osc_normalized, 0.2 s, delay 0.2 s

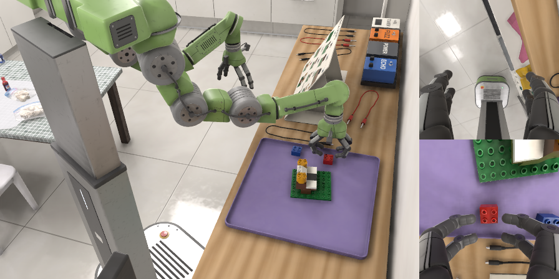R 546 -438 28, 0 -1 -100, -50 86 0, 40, tips 19 -28 131, 18 28 130, -18 28 130, -18 -28 130. L 580 51 107, 0 0 -100, 0 -100 0, 126, tips 18 74 147, 18 -74 147, -18 -74 147, -18 74 147. Base. Camera -465 -1054 1068, 48 60 -64, 73 -67 -9

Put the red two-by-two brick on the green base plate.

[-0.001, 0.000, -0.026, 0.000, 0.000, 0.000, 0.55, 0.000, -0.031, -0.006, 0.000, 0.016, -0.006, 0.000, 0.016, -0.006, 0.000, -0.016, -0.006, 0.000, 0.000, 0.000, 0.000, 0.000, 0.000, -1.00, 0.000, 0.000, 0.000, 0.000, 0.000, 0.000, 0.000, 0.000, 0.000, 0.000, 0.000, 0.000, 0.000, 0.000, 0.000]
